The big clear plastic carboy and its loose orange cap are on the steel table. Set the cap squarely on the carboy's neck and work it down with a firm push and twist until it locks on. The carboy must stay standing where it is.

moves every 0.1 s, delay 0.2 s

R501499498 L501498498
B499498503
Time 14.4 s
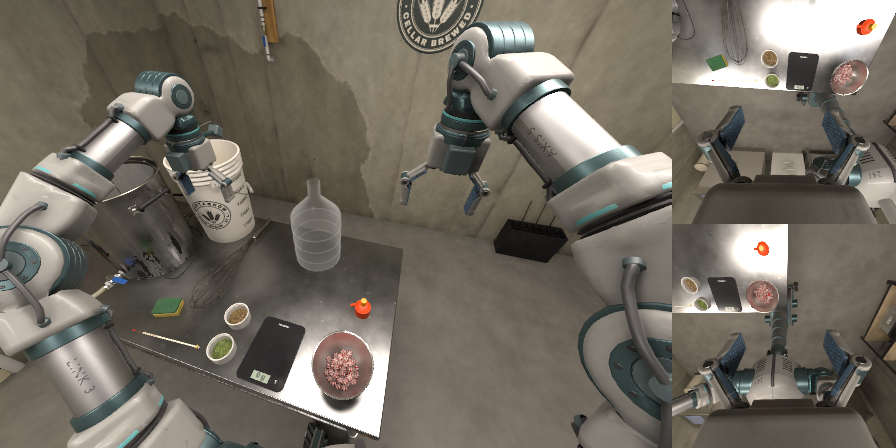C541 R547567338500600501597500475096e567547267 L430584367501600500597499475096e408560296 E515542

B497492511
B494484521
B492476532
B489468542
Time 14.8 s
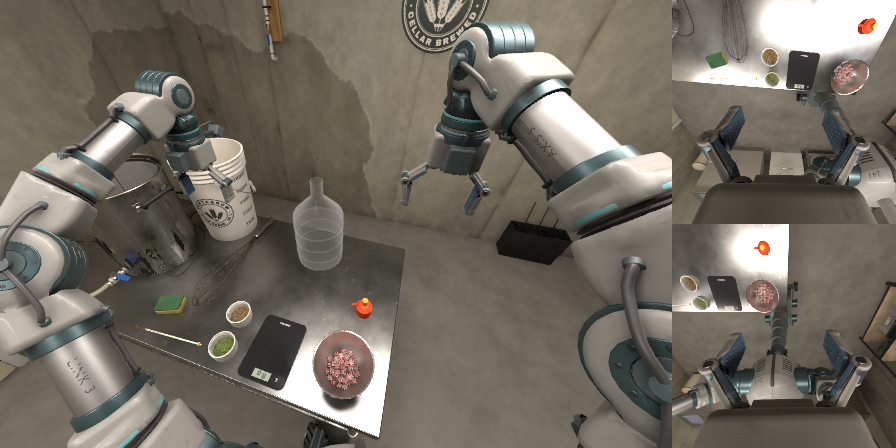C541 R549567337501600500597499475096e569547265 L431584367501600500597499475096e411560296 E515542

B487461552
B485456560
B484451567
B483447572
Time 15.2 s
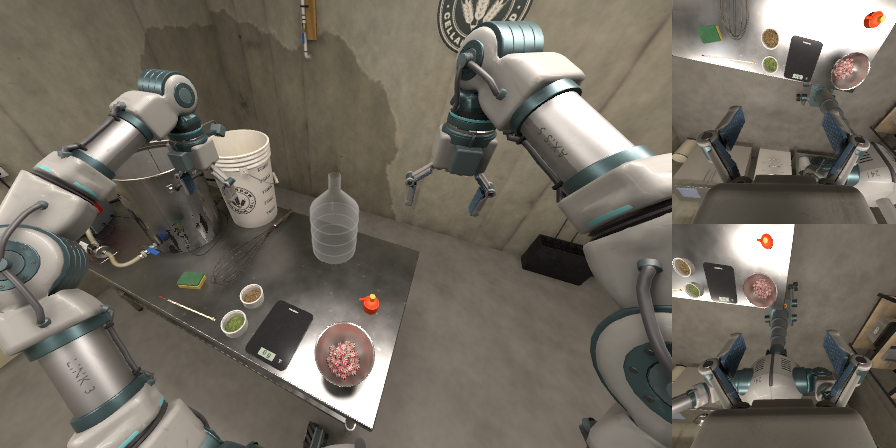C541 R550567337500600501597500475096e569546266 L432584366501600500597499475096e411560299 E515542

B482444576
B482443578
B482442580
B482442579
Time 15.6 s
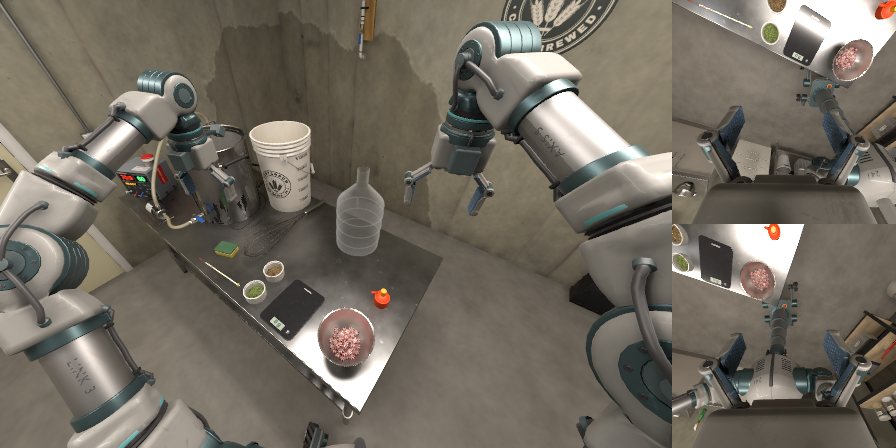C541 R549567338500600501597500475096e569547266 L431584367501600500597499475096e410560296 E515542

B482442578
B483445573
B484449569
B485454562
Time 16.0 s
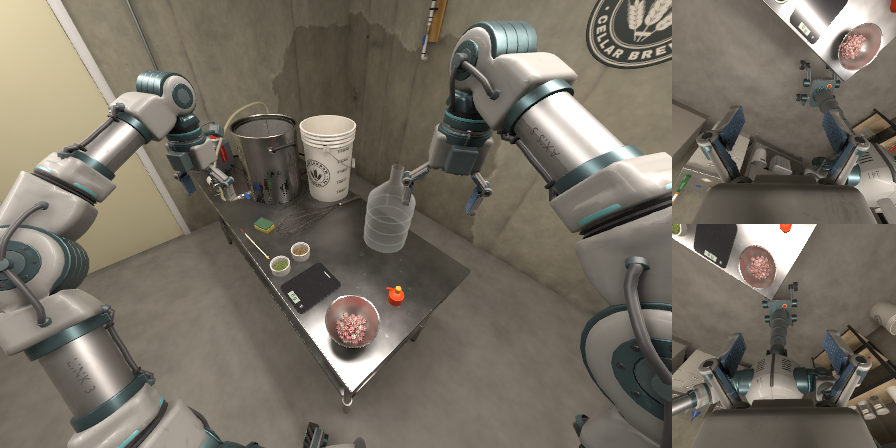C541 R548567338500600501597500475096e568547267 L430584367501600500597499475096e409560296 E515542

B487461554
B489467545
B491474536
B493482526
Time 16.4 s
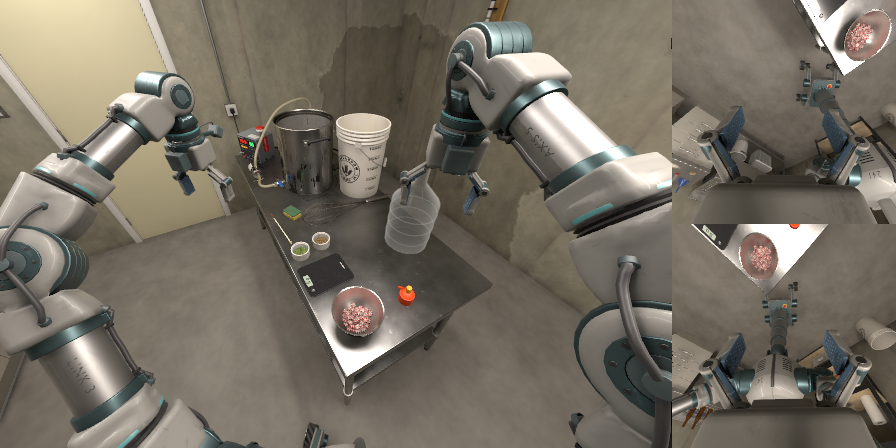C540 R547567338500600501597500475096e564547269 L429584368501600500597499475096e406561299 E515542

B496490515
B499495506
B499493507
B497485515
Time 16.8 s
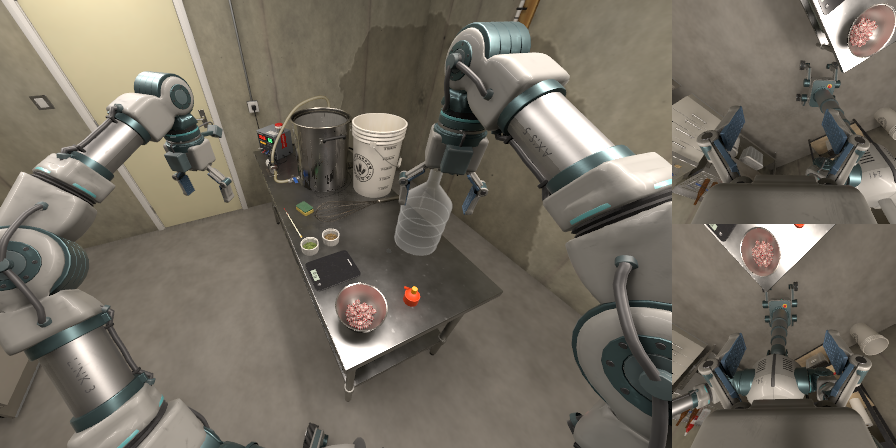C540 R547567338500600501597500475096e565547268 L429584368501600500597500475096e407561297 E515542

B496475525
B495465534
B493457543
B492450550
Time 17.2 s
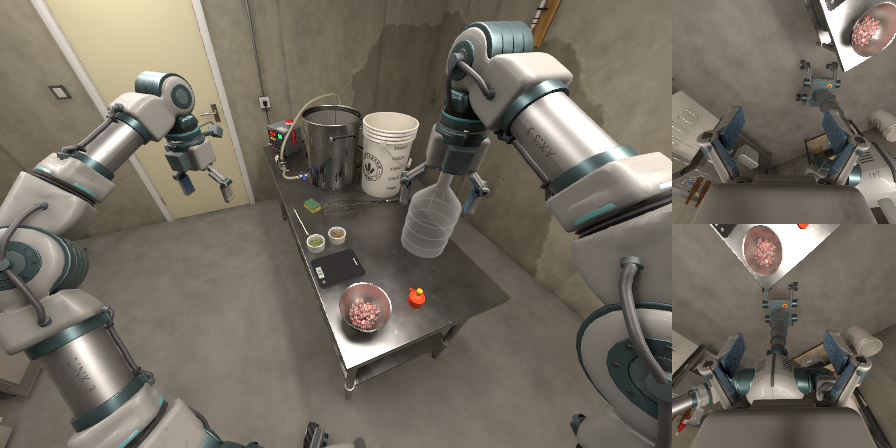C541 R550567337501600500597499475096e571547265 L432585366501600500597499475096e413560297 E515542

B492444556
B491440562
B491437567
B491434570
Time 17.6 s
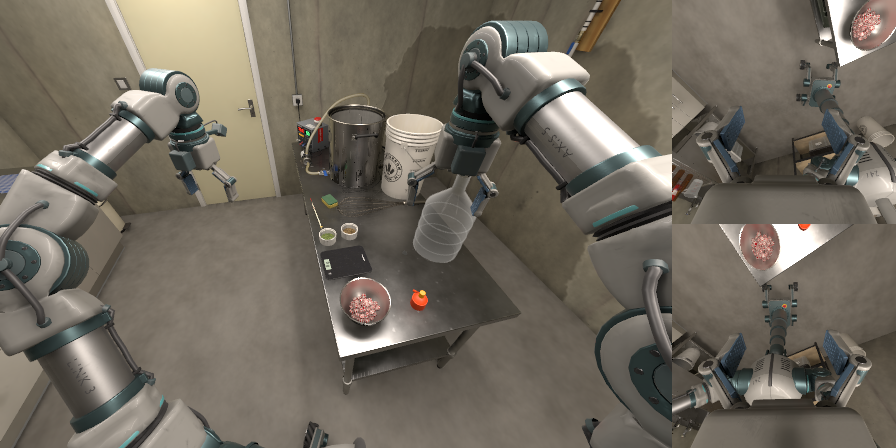C541 R550567337500600501597500475096e571547266 L432583367500600500597500475096e411559295 E515542

B492432571
B491431571
B491433570
B491435567
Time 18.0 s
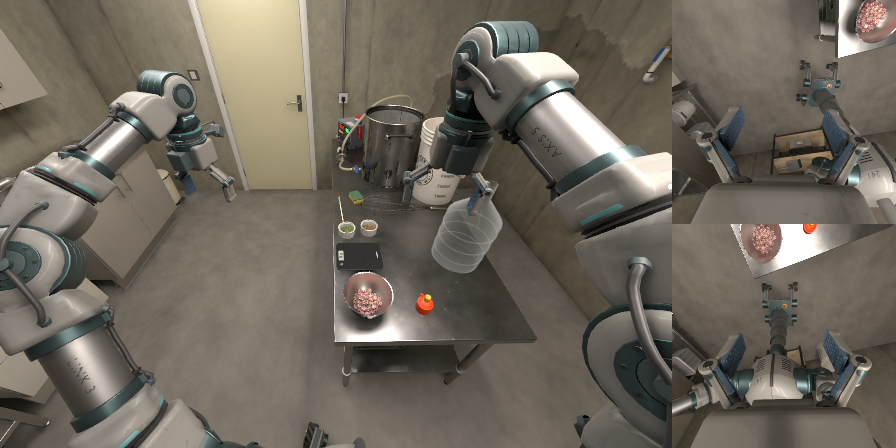C541 R549567338500600501597500475096e566547267 L431584367501600500597499475096e408560300 E515542

B492438563
B492442559
B493448553
B493456546
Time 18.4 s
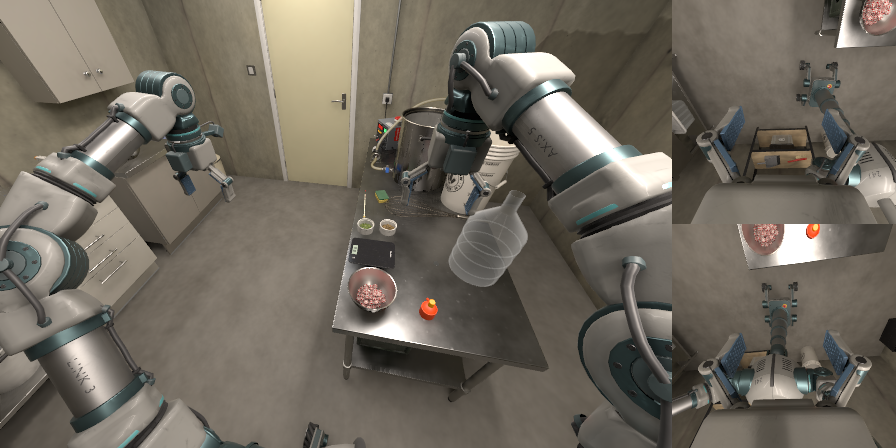C540 R548567338500600501597500475096e566547268 L430584367501600500597499475096e408560297 E515542

B494464538
B495472530
B497480520
B498489511
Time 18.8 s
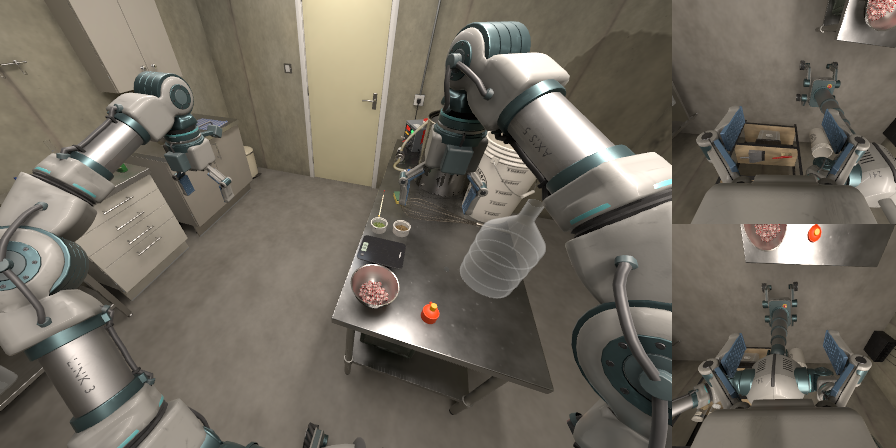C540 R547567338500600501597500475096e564547269 L429583368500600500597500475096e406561297 E515542

B499495506
B499492509
B497483518
B495473528
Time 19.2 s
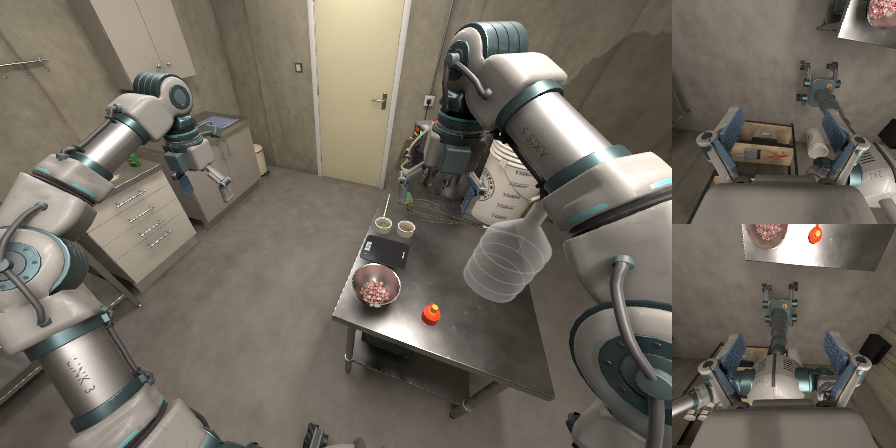C541 R546567338500600501597500475096e565547268 L429584367501600500597499475096e407561296 E515542

B494463538
B493455547
B492448555
B491443561
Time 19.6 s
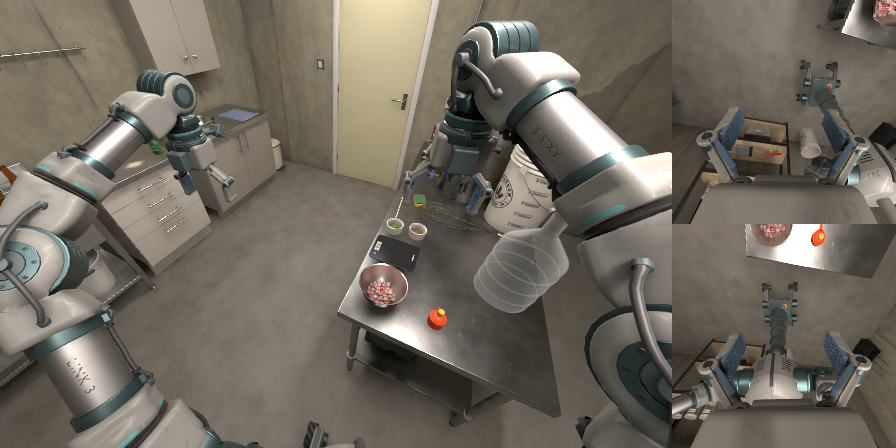C541 R550566337501600500597499475096e573546265 L433584366501600500597499475096e414559294 E515542

B491439566
B491436570
B491434573
B491432575
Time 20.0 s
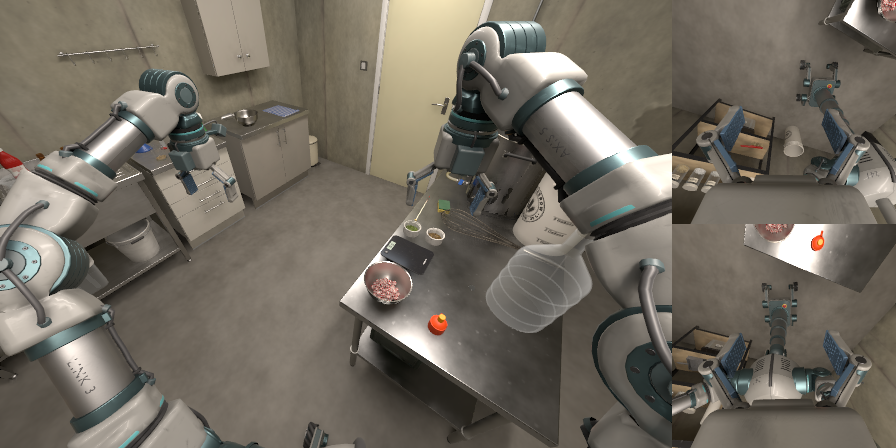C541 R550567337500600501597500475096e569547266 L432583367500600500597500475096e410560296 E515542

B491432574
B491433572
B491435570
B491438566
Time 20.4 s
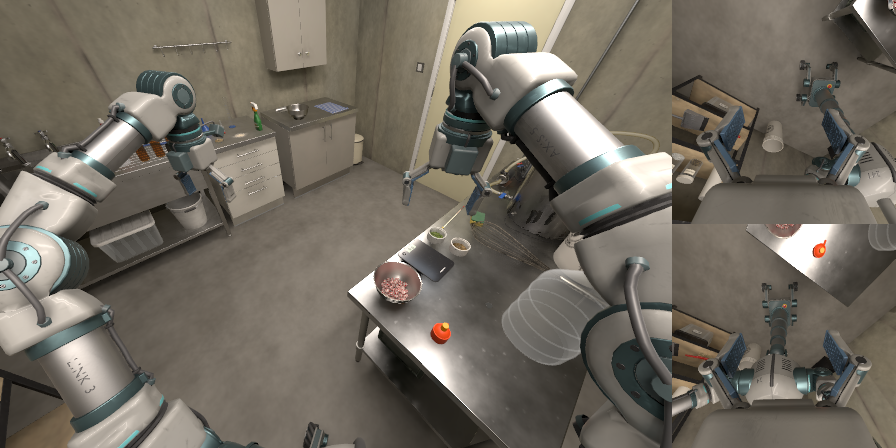C541 R548567338500600501597500475096e566547267 L430584367501600500597499475096e408560300 E515542

B492444559
B493451553
B494459545
B494467536
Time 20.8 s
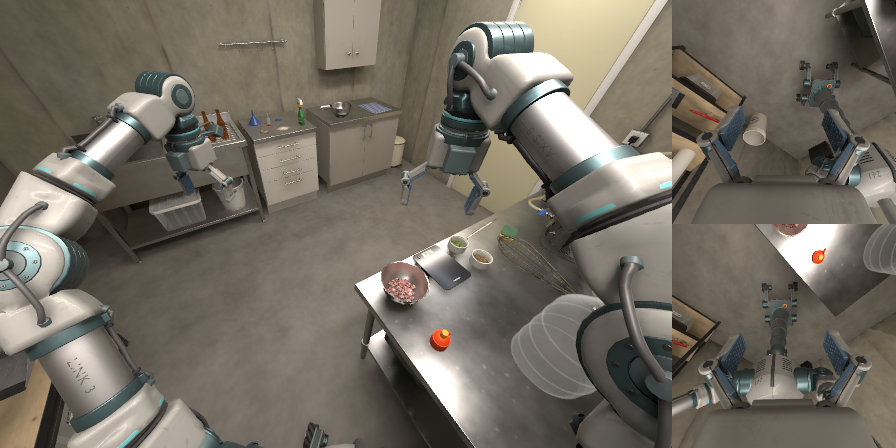C540 R547567338500600501597500475096e565547269 L429583368501600500597500475096e407560297 E515542

B495475527
B497484518
B499493508
hold
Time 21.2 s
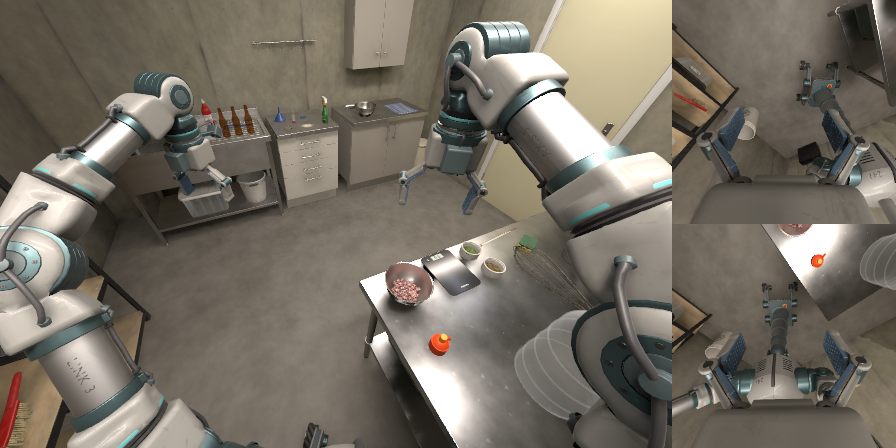C540 R546567338500600501597500475096e563547269 L428583368500600500597500475096e405561297 E515542

hold
hold
hold
hold
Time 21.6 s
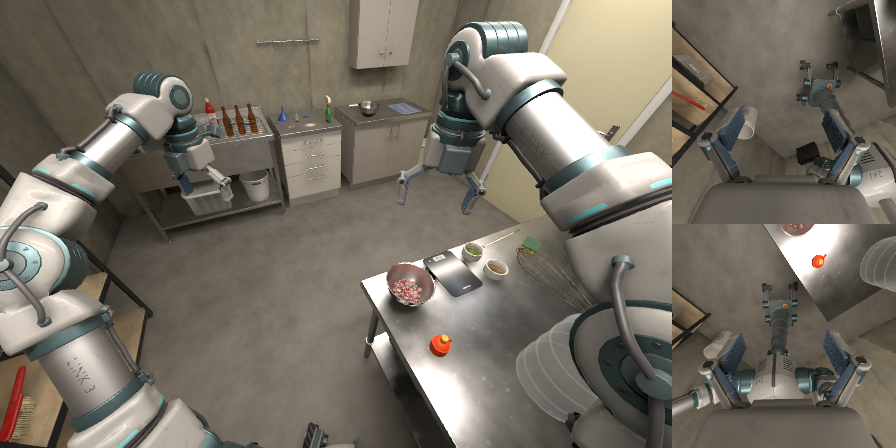C541 R547567338500600500597500475096e566547267 L429584367501600500597499475096e408561296 E515542

hold
hold
hold
hold
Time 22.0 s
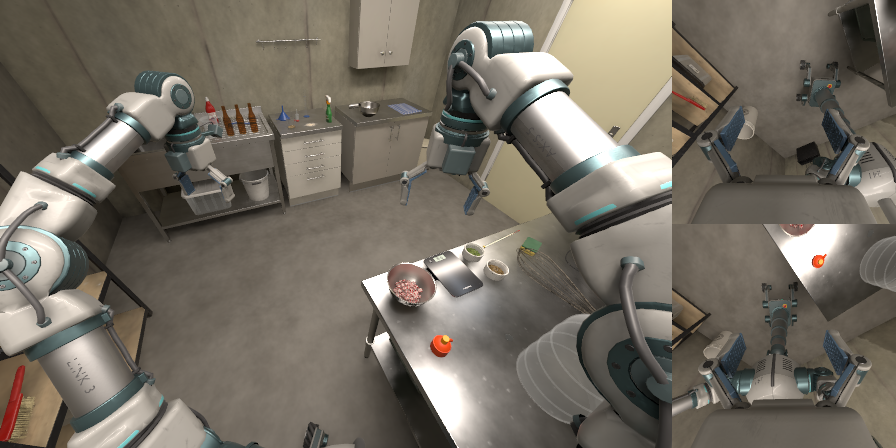C541 R548567338500600501597500475096e567547267 L430584367501600500597499475096e409560296 E515542

E499500
E485502
E459504
E425508
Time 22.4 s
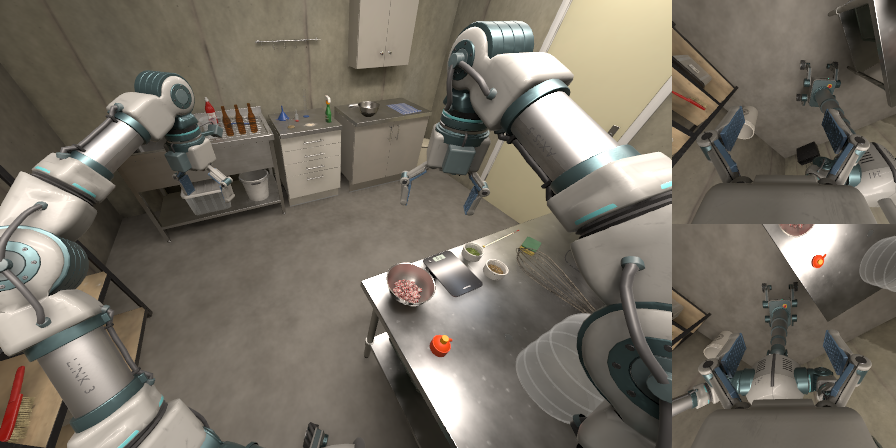C541 R544567339500600501598500478096e566547269 L425584365501600500597499478096e406560293 E513542

E394511
L502498498 E371514
E362514
E367514
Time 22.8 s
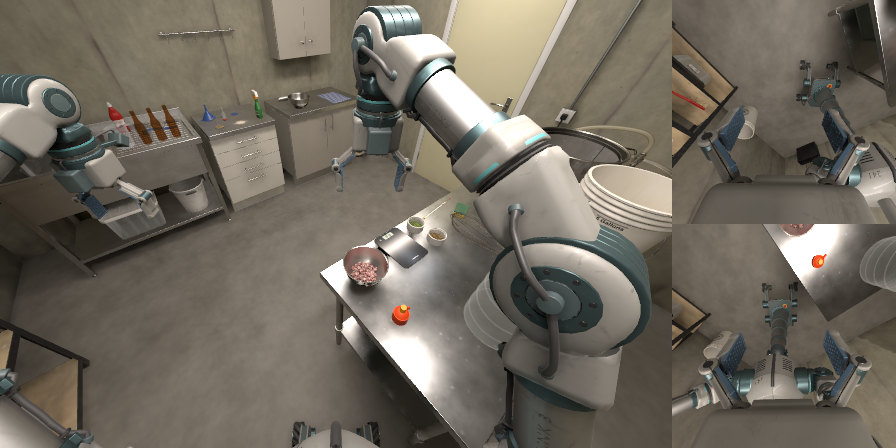C543 R502566347500600501599500515096e548546289 L382583327501600500599499515096e391560253 E492545

E385512
E415509
hold
hold
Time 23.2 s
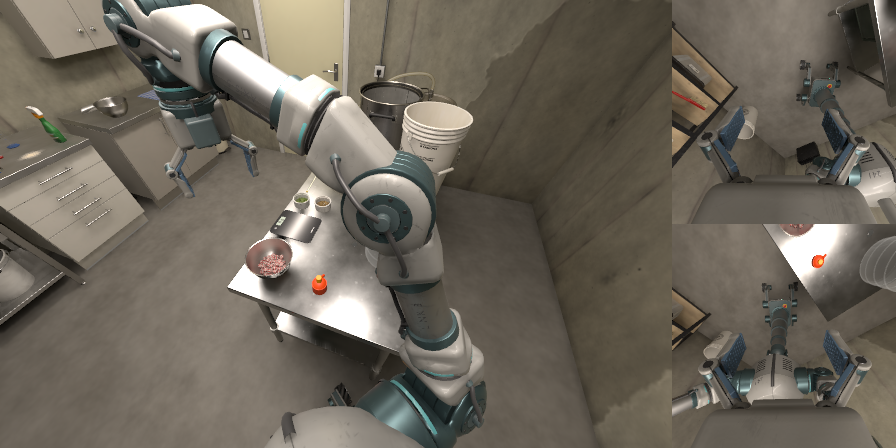C546 R442565329500600501576500565096e511545304 L351582250500600501577499564096e396559191 E460548

hold
hold
hold
hold
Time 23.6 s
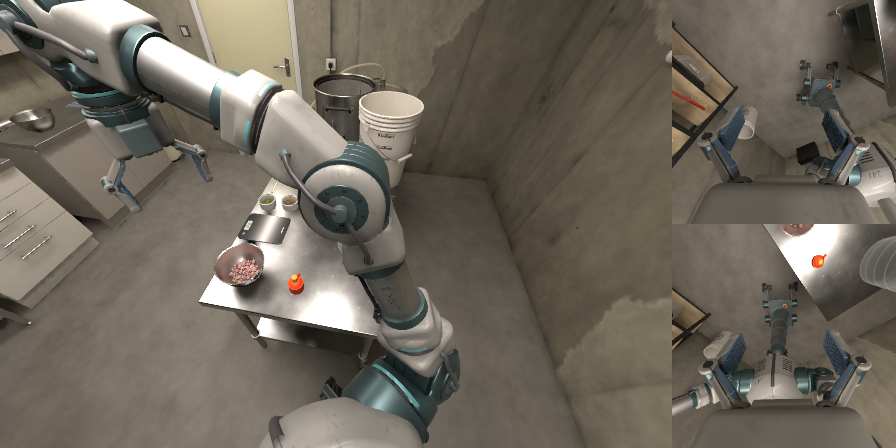C546 R438565326500600501573500568096e508545304 L350582243500600501574499568096e398558187 E457548

hold
R505509503500502500500
R508521507500504500500e515500515
R511533513500506500500e522502528
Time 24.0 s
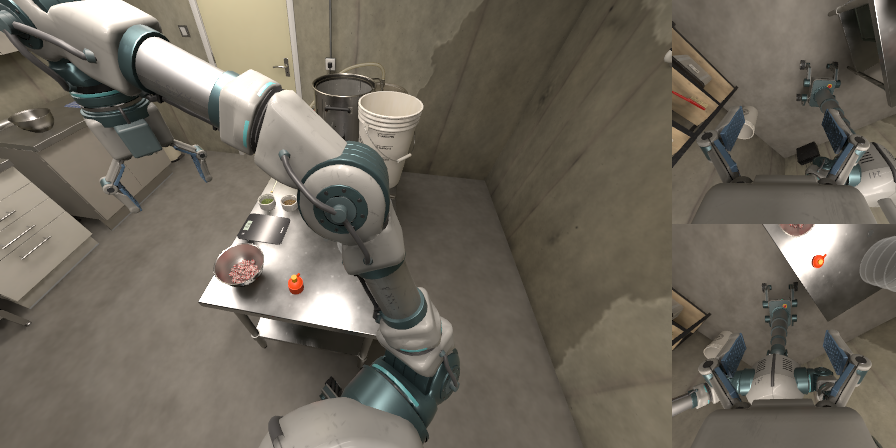C546 R439568327500600501575500566096e510545305 L350582243500600501573499568096e399558187 E457548

R513541517500507501500e524507535
R514546517500508501500e523513539
R514546516500508500500e519518540
R513545516500508500500e515521539
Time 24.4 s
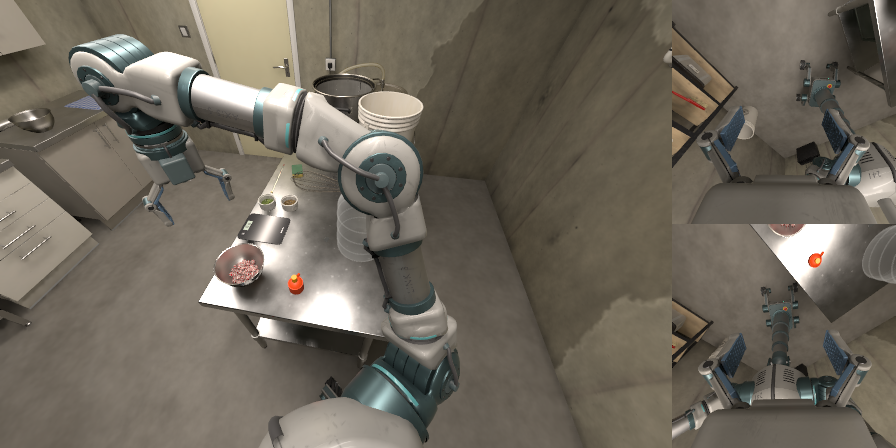C546 R443587334500600501582500558096e521547319 L350582243500600501573499568096e398558187 E457548

R512545516500508500500e513520532
R512546516500508500500e511522529
R512546516500509500500
R513546517500509501500
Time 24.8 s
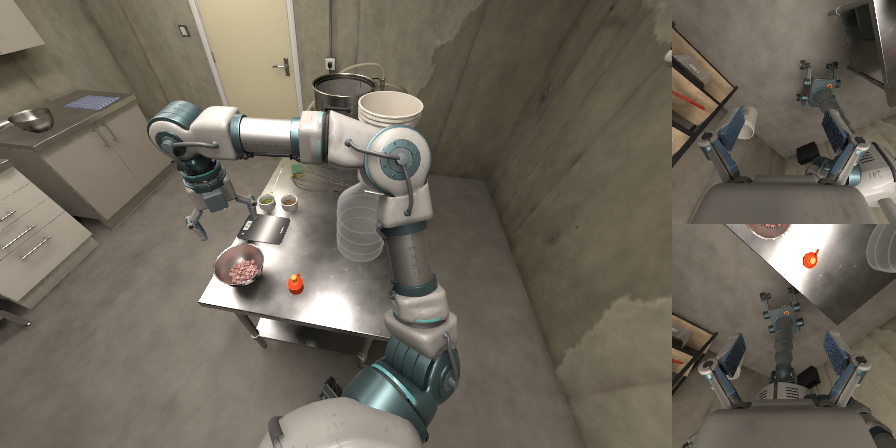C547 R447605340500600501587499549096e528556334 L350582243500600501573499568096e398558186 E457548

R513546517500508501500e509523524
R513546516500508500500e507524524
R513546517500508500500e506526523
R513546517500508500500e506527521
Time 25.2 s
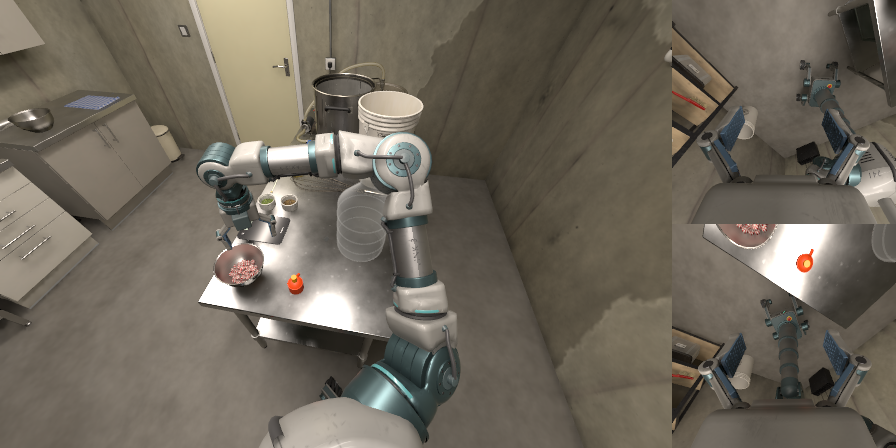C547 R452626347500600501593500537096e532565343 L350582243500600501573499568096e398559186 E457548

R512547516500508500500e505527519
R512546516500508500500e505531519
R512546515500508500500
R512547515500509501500e504531516
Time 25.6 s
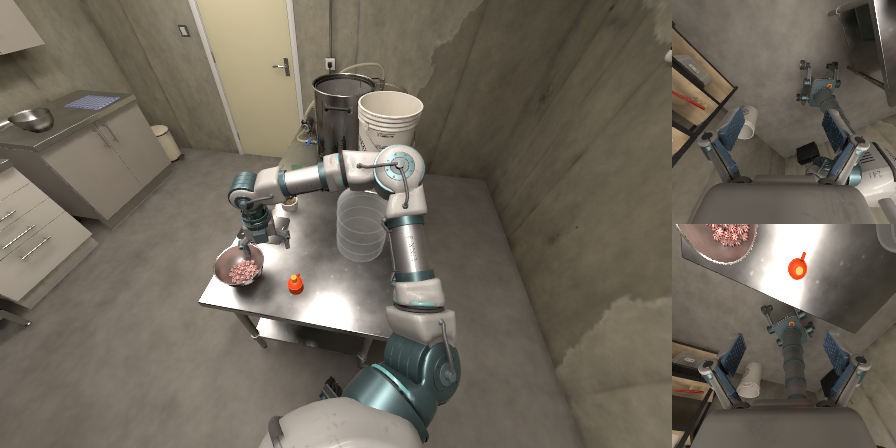C547 R456647354500600500597500526096e536577352 L350582243500600501573499568096e398559186 E457548

R511547515500509501500e504531515
R510548514500508500500e501531513
R510547513501508500500e501534512
R509547511501508500500
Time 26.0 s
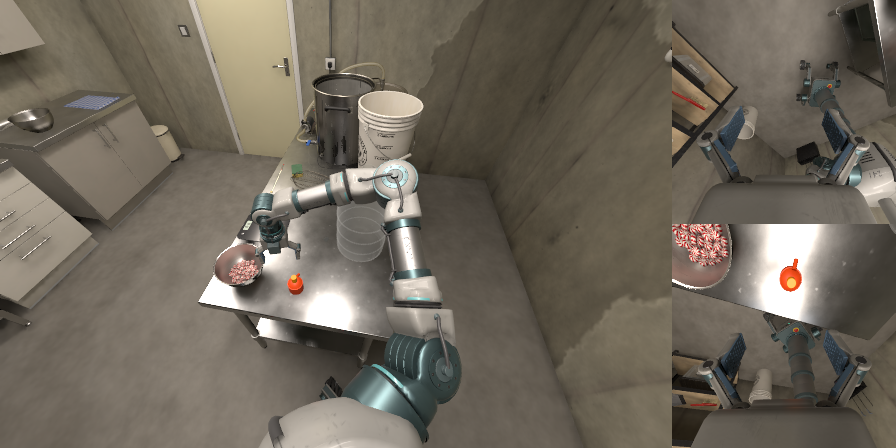C547 R461671361501600500599499512096e537590358 L350582242500600501573499568096e398559186 E457548

R508548510500507501500
R506542507500505501500
R505534504e497526505
R503523502e499522504
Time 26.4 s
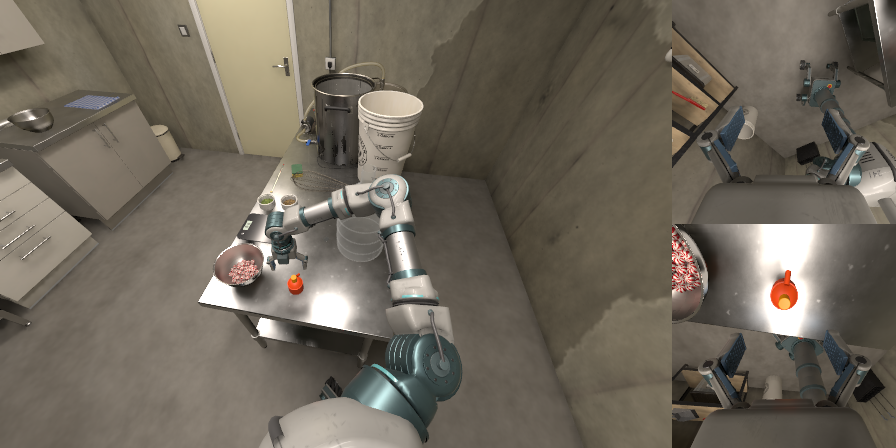C547 R463689365500600500600500503096e537602361 L350582242500600501573499568096e398558186 E457548

R502514501
R501505500
R501501499
hold
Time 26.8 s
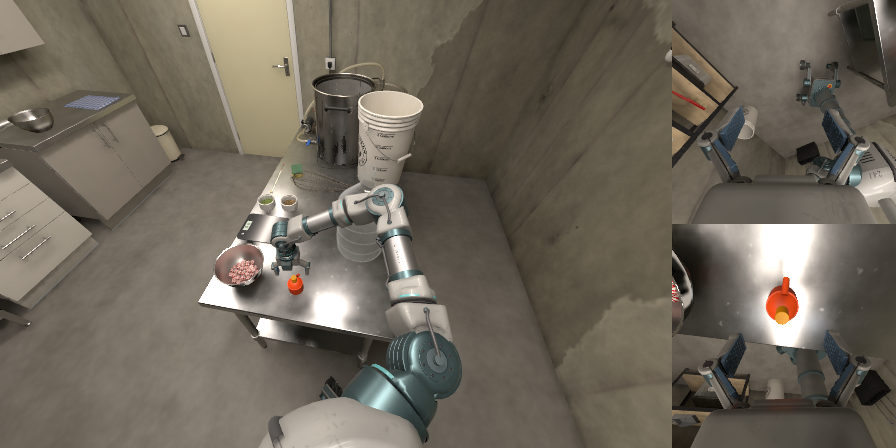C547 R464697366500600500600500503096e537608362 L350582242500600501573499568096e398559186 E457548

hold
hold
hold
R502498499
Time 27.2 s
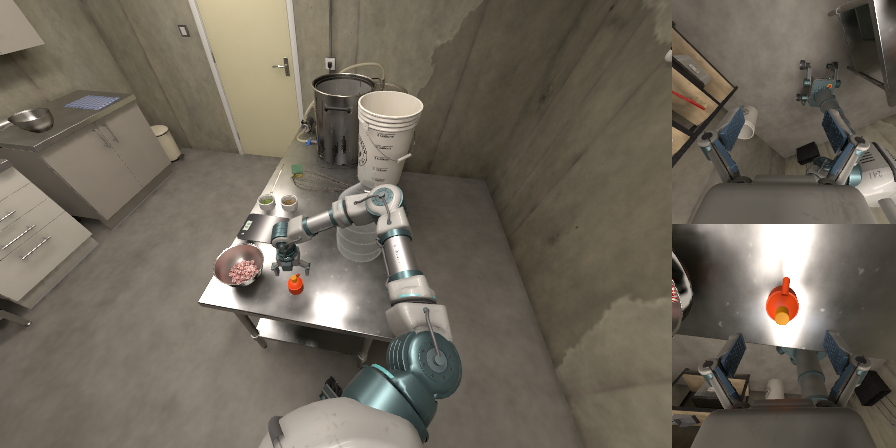C547 R464697366500600500600500503096e537608362 L350582242500600501573499568096e398559186 E457548

R502497499
R502497500
hold
hold
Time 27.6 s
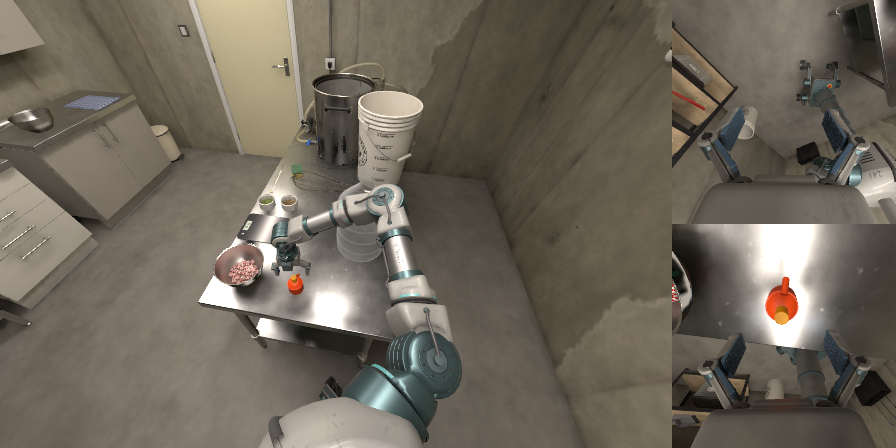C547 R464696366500600500600500503096e537608362 L350582242500600501573499568096e398559186 E457548

hold
R501508500
R500517501
R500526502
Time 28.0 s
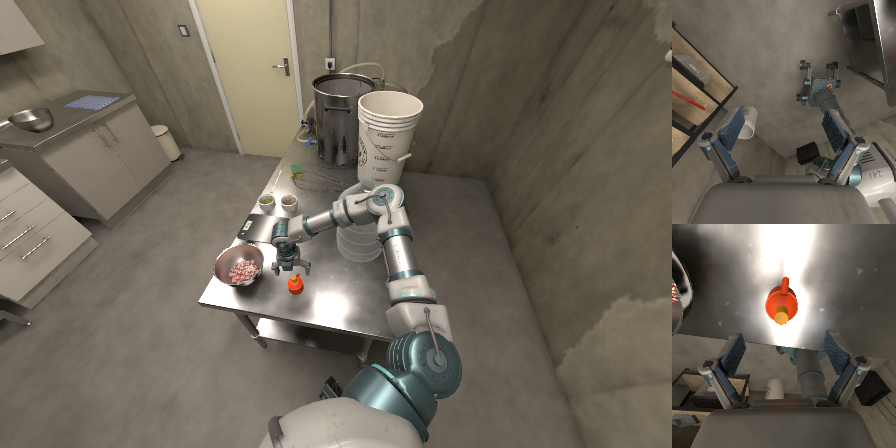C547 R464699366500600500600500503096e537608363 L350582243500600501573499568096e398559186 E457548

R499531503
R500534502
R500533501
R500529500
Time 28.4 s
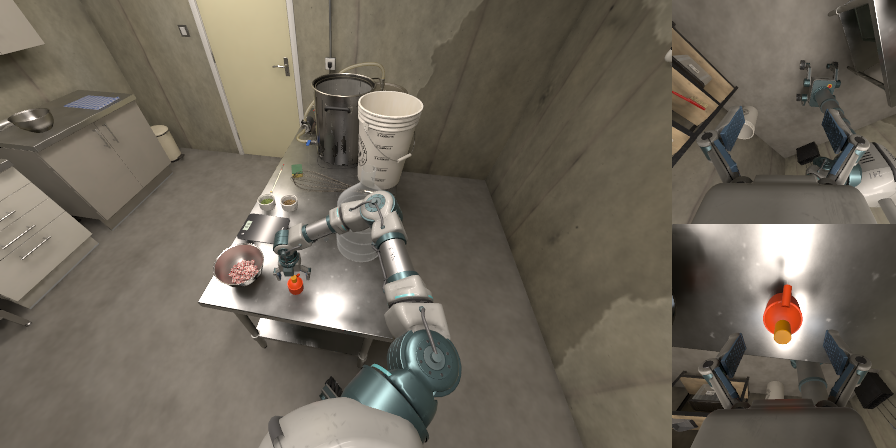C547 R464711367501600500600499503096e533616363 L350582242500600501573499568096e398559186 E457548

R501524500
R501518500
R501511500
R501504500
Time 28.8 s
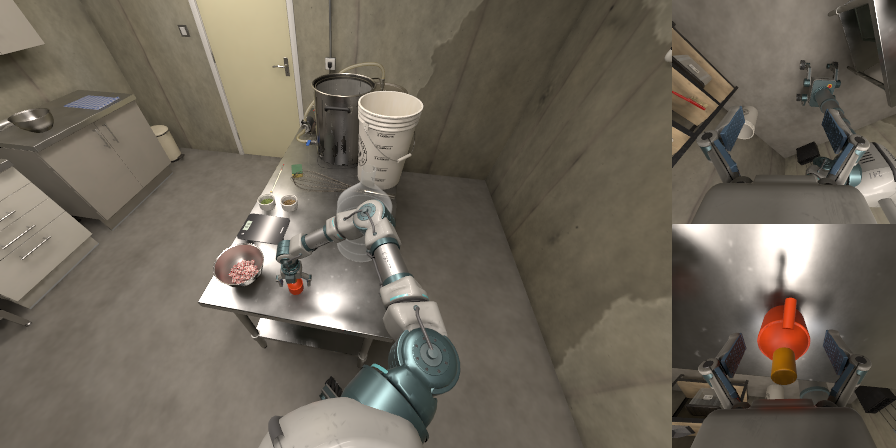C547 R463722367500600500600500503096e530622362 L350582242500600501573499568096e398559186 E457548

hold
hold
R502498499500500500460
R501499500500500500460
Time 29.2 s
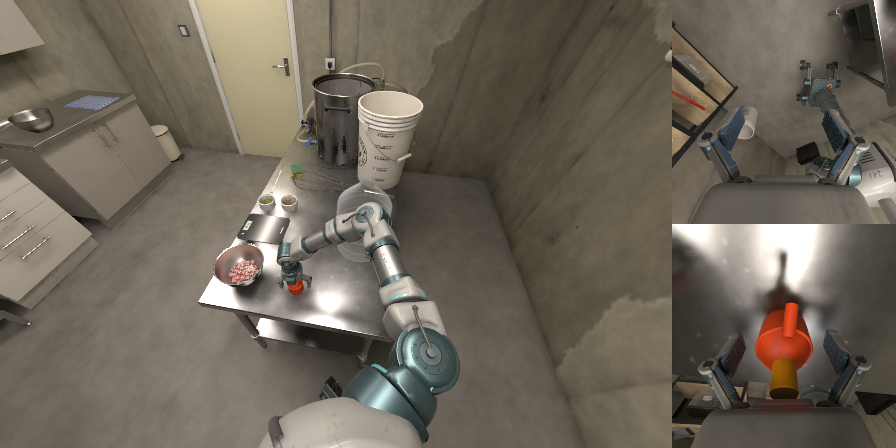C547 R463724367500600500600500503096e529623362 L350582242500600501573499568096e398559186 E457548

R501499500500500500460e495497499
Re496497499
hold
hold
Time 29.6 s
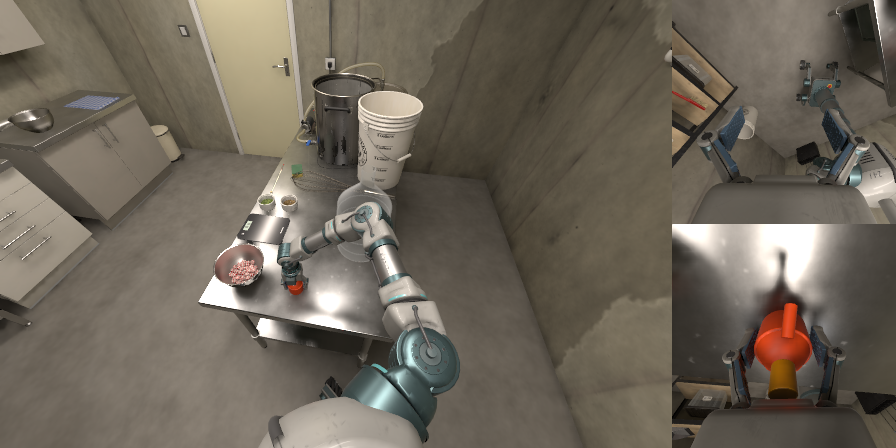C547 R463725367500600500600500503060e529623362 L350583243500600501574499568096e398559185 E457548

hold
R501498499500500500493
hold
hold
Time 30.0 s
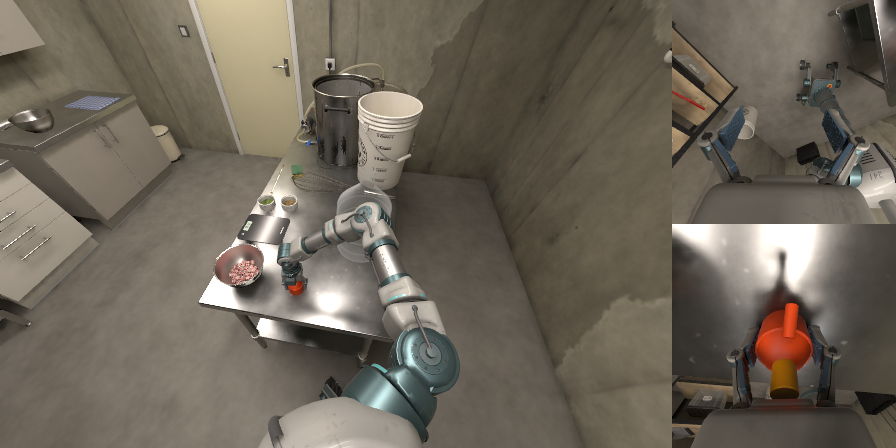C547 R463725367500600500600500503060e529623362 L349583243500600501573499568096e398559185 E457548

R502487501
R504474502
R505459503
R507449504
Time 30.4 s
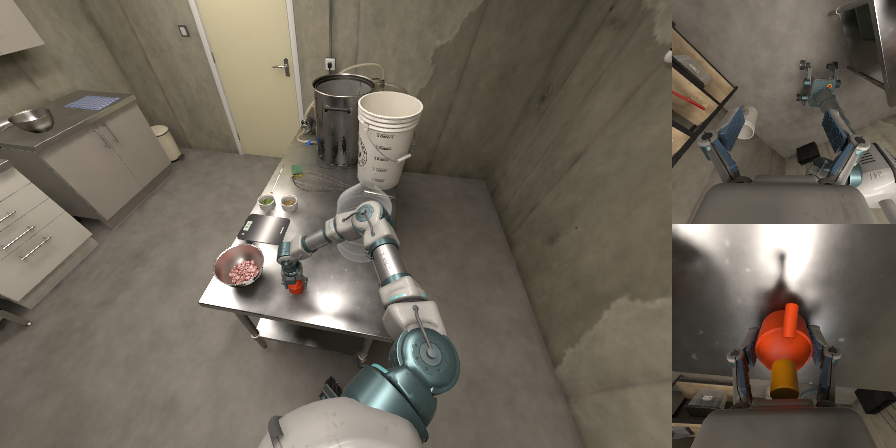C547 R464720368500600500600500503060e531620363 L350583243500600501573499568096e398559185 E457548

R508444505501500500500
R508444505
R509444506502500499500e514475497
R510445507502500499500e515473495
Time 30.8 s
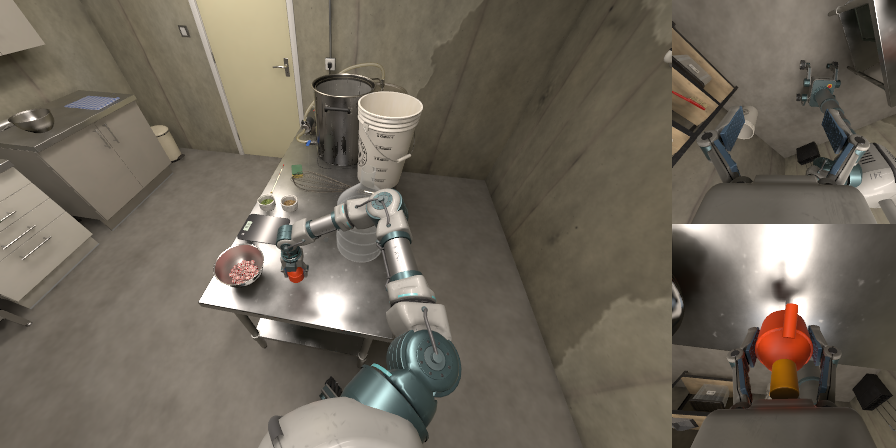C547 R466697370499600502600501503060e540610363 L349583243500600501573499568096e398559185 E457548

R511445508502500500500
R512445510502500500500
R515445511502500499500
R516446512502500499500
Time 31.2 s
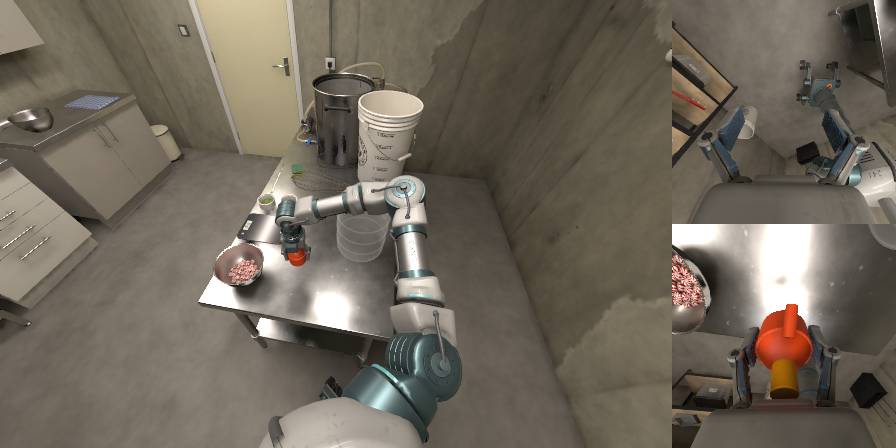C547 R471673373499600505600501503060e549598360 L350582242500600501573499568096e398558186 E457548

R517447513e514483493
R519449514502500499500e513484493
R521450516e513486493
R522452518502500500500e512488493
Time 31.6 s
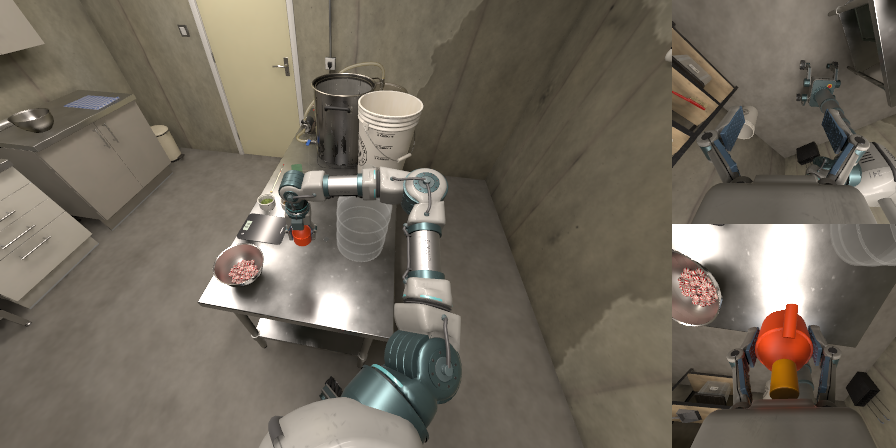C547 R477651379499600508600500503060e556592358 L350582243500600501574499568096e398559186 E457548

R525453520502500500500
R527455521503500499500
R529457523
R530459524502500500500
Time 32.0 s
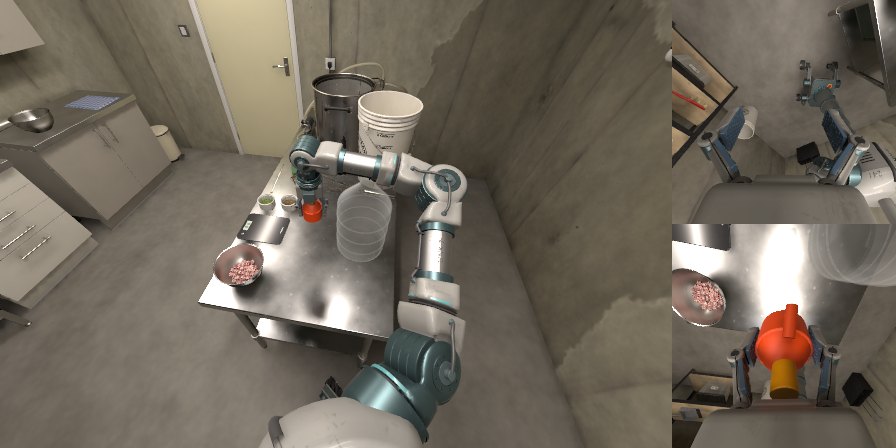C547 R487631388499599511600500504060e563587355 L349582242500600501573499568096e398559186 E457548

R531460525503500500500
R532461525e503490494
R533463526502500499500e501489494
R534466527503500499500
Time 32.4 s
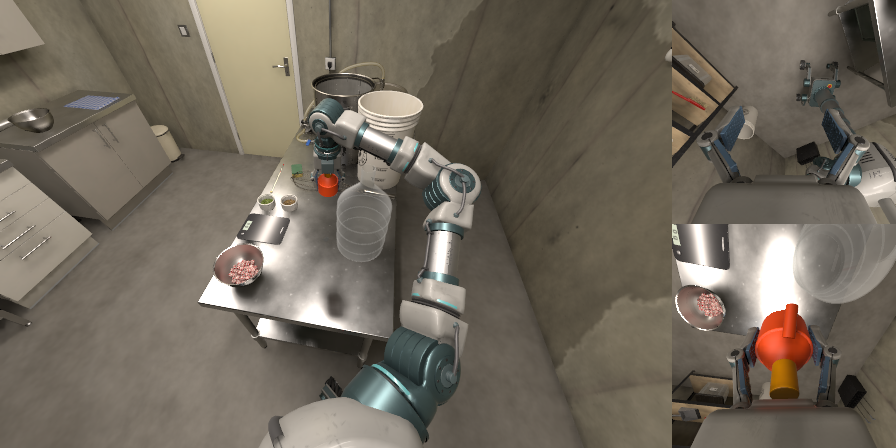C547 R500614399499599513600501504060e567585352 L349582242500600501573499568096e398559186 E457548

R536474530503500499500
R539482532503500500500
R539491532
R536499529
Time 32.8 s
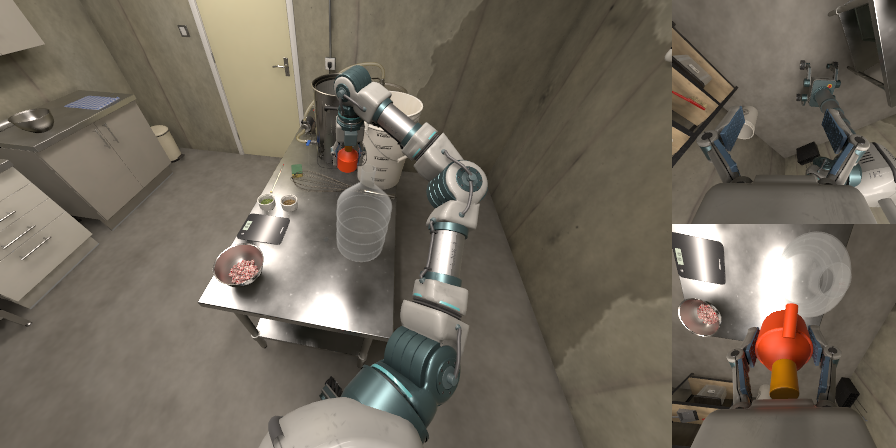C547 R515603412499599516600501504060e567583351 L349582243500600501573499568096e398559186 E457548

R527508522502501499500
R518514514
R509514507
R504510501
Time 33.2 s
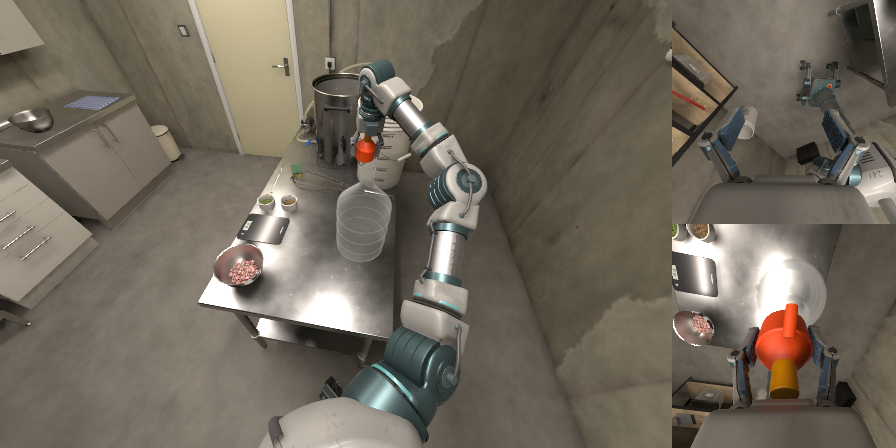C547 R528607423499598518600500503060e568585351 L349582243500600500573500568096e397559185 E457548

R501505498
hold
R499498498
hold
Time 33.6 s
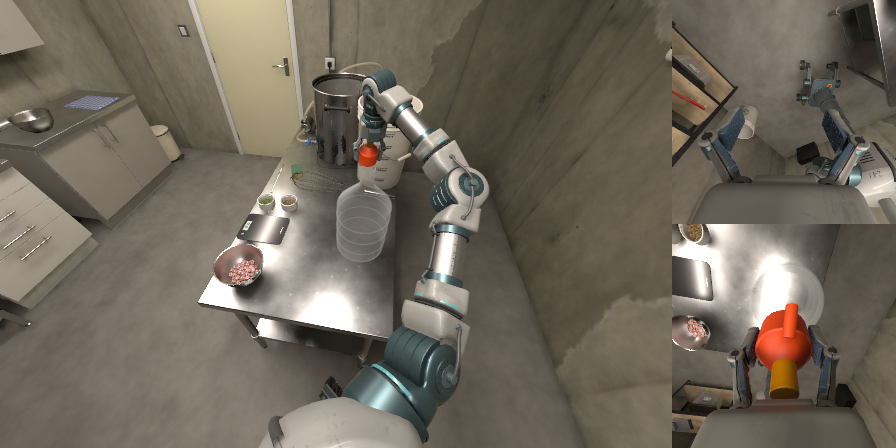C547 R528610423499598518600500503060e570587352 L349582243500600500573500568096e397559185 E457548

hold
hold
hold
hold
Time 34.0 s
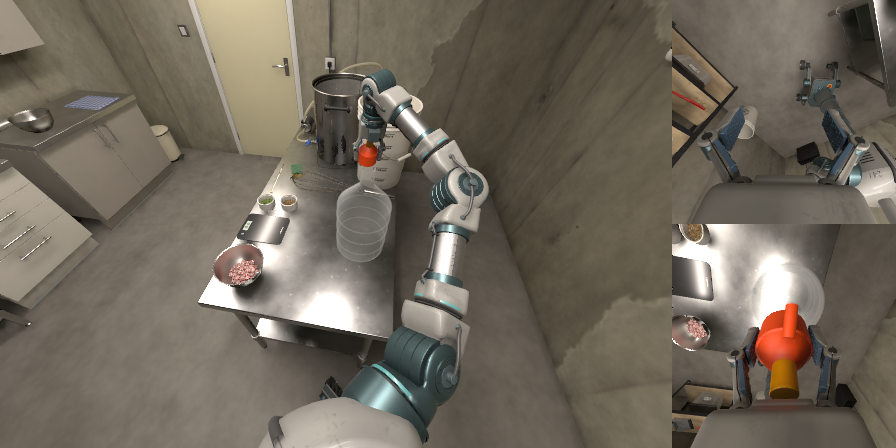C547 R528609423499598518600500503060e570587352 L349582243500600500573500568096e397559185 E457548

hold
R500497497
hold
R500498497
